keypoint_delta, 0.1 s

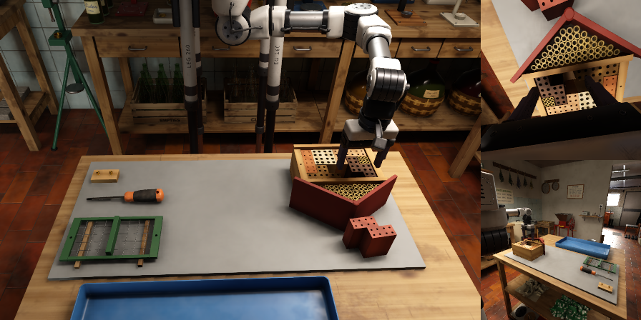R 311 608 665, 0 100 1, -100 0 -9, 86. Base. Camera 754, 2 67 74, 100 -2 0

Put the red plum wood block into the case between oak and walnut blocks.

R496501442496500502506500496 B500500500
